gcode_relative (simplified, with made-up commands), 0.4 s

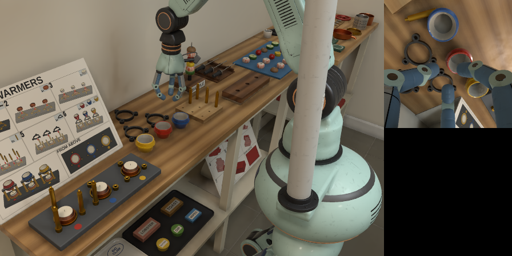R 431 10 139, -1 2 -100, -49 87 2, 27, tips 0 -21 146, 18 11 147, -19 11 146. Base. Camera -229 873 737, 45 -70 -55, -81 -58 6

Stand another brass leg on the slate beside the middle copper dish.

G91 G1 X19.8 Y-95.7 Z1.2 A0.0 B0.0 C0.0 S26.7
